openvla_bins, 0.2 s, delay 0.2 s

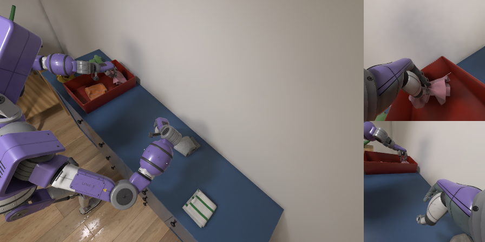R -146 49 969, -46 41 79, 1 -89 46, 26, tips 15 18 124, 15 75 125, 6 43 74, -10 40 66. L -453 -309 1202, 9 30 95, -68 72 -16, 0, tips 12 -35 125, 25 -48 125, 6 -51 125, -10 -43 56. Base. Camera 1000, 16 -53 -83

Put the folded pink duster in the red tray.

128 128 128 128 128 128 69 128 128 128 128 128 128 128 128 128 128 128 128 123 133 129 127 127 129 0 128 128 128 128 128 128 128 128 128 128 128 128 128 128 128
